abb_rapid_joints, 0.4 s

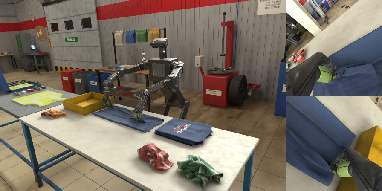R joints 80 30 -91 53 82 -72 25, 600 -247 38, -47 0 -89, 89 0 -47, 0, tips 15 41 125, 22 53 126, 4 52 126, -13 47 122, -27 49 110. L joints 79 23 -94 45 64 -47 42, 714 233 41, 0 0 -100, -99 -13 0, 0, tips 15 -39 125, 22 -52 126, 5 -51 125, -12 -47 122, -27 -49 110. Torso joints 401. Base. Camera 1881 1355 729, -71 -64 -29, -65 76 -6
T_ROB_R: MoveAbsJ [80.4,29.6,-90.7,52.8,82.5,-72.0,24.7], vmax, fine, tool0;
T_ROB_R: g_MoveTo 0.0;
T_ROB_R: Set_thumb [14.6,41.5,125.0];
T_ROB_R: Set_index [21.5,53.0,126.1];
T_ROB_R: Set_middle [3.9,51.8,125.8];
T_ROB_R: Set_ring [-12.7,47.2,121.9];
T_ROB_R: Set_little [-27.3,49.3,109.6];
T_ROB_L: MoveAbsJ [79.3,23.3,-93.6,45.5,63.9,-47.0,42.2], vmax, fine, tool0;
T_ROB_L: g_MoveTo 0.0;
T_ROB_L: Set_thumb [15.0,-39.2,124.9];
T_ROB_L: Set_index [22.2,-51.8,126.1];
T_ROB_L: Set_middle [4.9,-50.5,125.1];
T_ROB_L: Set_ring [-12.3,-47.0,121.7];
T_ROB_L: Set_little [-27.2,-49.2,109.6];
Set_torso [401.1];
Set_base [0.0,0.0,0.0];

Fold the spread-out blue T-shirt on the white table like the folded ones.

T_ROB_R: MoveAbsJ [80.4,29.8,-90.8,53.5,82.4,-72.0,25.2], vmax, fine, tool0;
T_ROB_R: Set_thumb [19.6,79.5,105.0];
T_ROB_R: Set_index [19.1,31.9,115.6];
T_ROB_R: Set_middle [4.6,40.4,119.3];
T_ROB_R: Set_ring [-12.6,47.1,121.9];
T_ROB_R: Set_little [-27.2,49.3,109.6];
T_ROB_L: Set_thumb [20.0,-76.2,104.9];
T_ROB_L: Set_index [19.2,-29.8,116.1];
T_ROB_L: Set_middle [5.0,-40.8,119.6];
T_ROB_L: Set_ring [-12.3,-46.9,121.7];
T_ROB_L: Set_little [-27.1,-49.2,109.7];
Set_base [0.1,0.0,0.0];
